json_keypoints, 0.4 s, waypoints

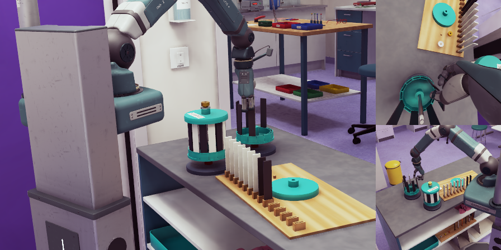R 662 8 186, 54 26 -80, -72 -35 -60, 6, tips 15 38 124, 22 57 98, 4 61 103. Base. Camera -900 -1119 628, 71 65 -25, 66 -75 -6
{"arm": {"points": [596.8, -23.1, 281.5, 671.2, 13.0, 193.6, 652.5, 3.9, 177.9], "thumb": [15.3, 37.8, 124.4], "index": [22.2, 57.0, 97.8], "middle": [4.4, 60.6, 102.7]}, "base": [0.0, 0.0, 0.000]}

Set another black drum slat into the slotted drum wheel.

{"arm": {"points": [574.7, -94.3, 302.2, 644.7, -49.9, 214.5, 626.9, -61.3, 198.5], "thumb": [15.6, 37.1, 124.6], "index": [22.2, 56.5, 97.7], "middle": [4.4, 60.2, 102.7]}, "base": [-0.1, 0.0, 0.000]}
